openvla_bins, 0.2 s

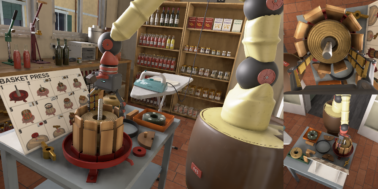R -138 91 719, -10 95 28, -85 -23 47, 121. Base. Camera 460, 11 -95 -29

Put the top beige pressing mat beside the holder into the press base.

126 145 133 128 128 128 217 128 128 128
